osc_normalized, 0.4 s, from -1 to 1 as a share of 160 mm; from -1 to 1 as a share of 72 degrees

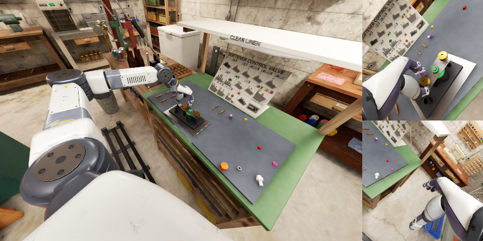R 289 -346 1195, 0 0 -100, 100 0 0, 96, tips 15 -12 123, 21 106 124, 4 106 125, -13 107 122, -28 104 102. L 550 351 961, -1 1 -100, -84 55 1, 27, tips 15 -25 124, 24 -67 125, 6 -66 125, -10 -42 56, -22 -42 51. Base. Head 37 47. Camera 114 48 1401, 54 41 -73, 60 -80 0

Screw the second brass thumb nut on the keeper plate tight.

[0.000, 0.000, 0.000, 0.000, 0.000, 0.000, -1.00, 0.000, 0.000, 0.000, 0.000, 0.000, 0.000, 0.000, 0.000, 0.000, 0.000, 0.000, 0.000, 0.000, 0.000, 0.000, 0.001, 0.005, -0.004, 0.000, 0.001, 0.492, 0.41, 0.000, 0.000, 0.000, 0.000, -0.006, 0.000, 0.000, -0.006, 0.000, 0.001, 0.002, 0.027, 0.004, 0.018, 0.046, 0.000, 0.000, 0.000, 0.000, 0.000]
